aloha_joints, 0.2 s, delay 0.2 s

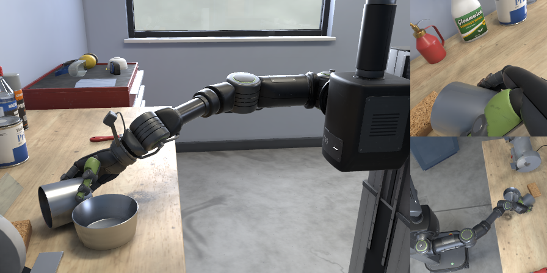R joints 93 2 77 46 58 45 -40, 732 95 54, 52 66 -55, 63 -73 -27, 81, tips 16 -4 112, 25 93 112, 7 95 114, -11 101 110, -28 88 95. Torso joints 727. Camera 520 796 435, -10 -93 -35, -99 11 0
[1.621, 0.031, 1.348, 0.803, 1.005, 0.783, -0.703, 0.97, 0.016, -0.004, 0.112, 0.025, 0.093, 0.112, 0.007, 0.095, 0.114, -0.011, 0.101, 0.110, -0.028, 0.088, 0.095, 0.727]

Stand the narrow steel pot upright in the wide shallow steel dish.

[1.619, 0.027, 1.349, 0.797, 1.007, 0.781, -0.707, 0.75, 0.018, 0.034, 0.112, 0.024, 0.077, 0.114, 0.007, 0.084, 0.115, -0.011, 0.097, 0.112, -0.028, 0.089, 0.095, 0.727]
